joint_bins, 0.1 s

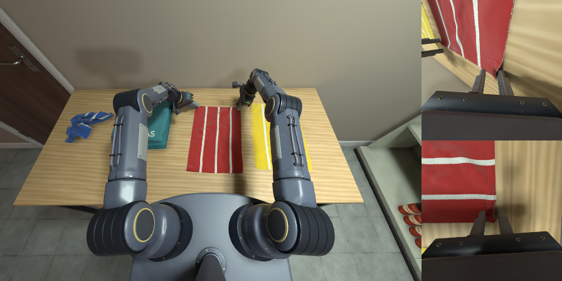R joints 4 86 -7 25 4 65 -98, 702 -160 827, 6 29 -95, 100 2 7, 25. L joints 4 82 -9 43 -141 -49 -31, 701 87 827, 23 -62 -75, 8 78 -62, 25. Torso joints 594. Base. Head 0 60. Camera 42 0 1590, 49 0 -87, 0 -100 0

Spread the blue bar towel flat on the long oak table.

128 126 128 132 128 122 128 59 128 126 128 130 128 128 127 58 128 128 128 128 128 128
